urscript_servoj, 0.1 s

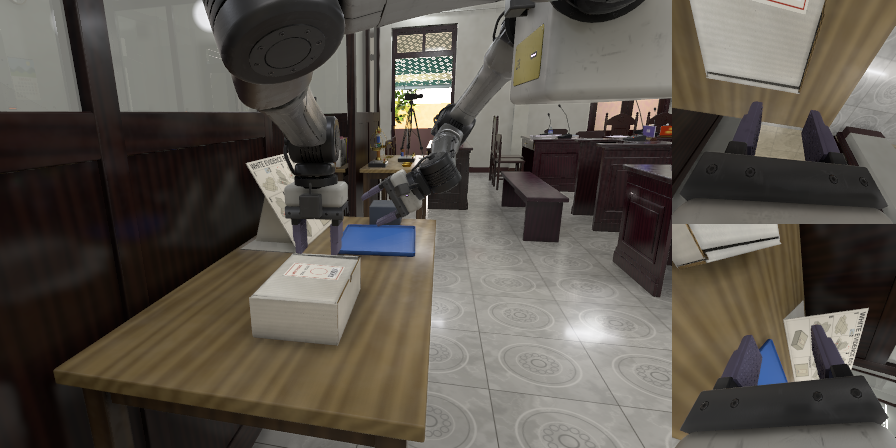R joints 35 53 -95 132 -30 -81 8, 363 -202 954, 87 0 -50, 50 1 87, 60. L joints 78 34 -111 113 69 -69 -4, 412 121 962, 0 -1 -100, -100 -2 0, 49. Torso joints 482. Base. Camera 225 758 1172, 23 -94 -26, -97 -23 -3
servoj([0.6025, 0.9270, -1.6601, 2.2951, -0.5214, -1.4146, 0.1428]) # right
rq_move(91) # right
servoj([1.3656, 0.5891, -1.9418, 1.9755, 1.2048, -1.2014, -0.0629]) # left
rq_move(122) # left
set_torso([0.482])
set_base([0.000, 0.000, 0.0000])

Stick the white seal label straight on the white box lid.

servoj([0.6045, 0.9330, -1.6595, 2.2982, -0.5196, -1.4132, 0.1418]) # right
servoj([1.3995, 0.6785, -1.9736, 2.0282, 1.2006, -1.1856, -0.0988]) # left
rq_move(93) # left
set_torso([0.481])
